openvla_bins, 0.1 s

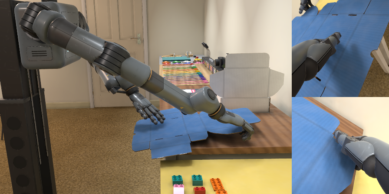R 335 158 1146, 14 90 42, 99 -14 -4, 0, tips 67 95 79, 27 81 104, 6 85 111, -16 79 106. L -20 116 1387, 3 97 26, -81 -13 57, 26, tips 58 -103 74, 33 -139 101, 6 -153 101, -22 -144 97. Base. Camera 1247, -4 -97 -25

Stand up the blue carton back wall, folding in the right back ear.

128 128 128 128 128 128 0 128 128 128 128 128 128 128 128 128 128 128 128 132 133 129 128 128 128 70 128 128 128 128 128 128 128 128 128 128 128 128 128 128 128
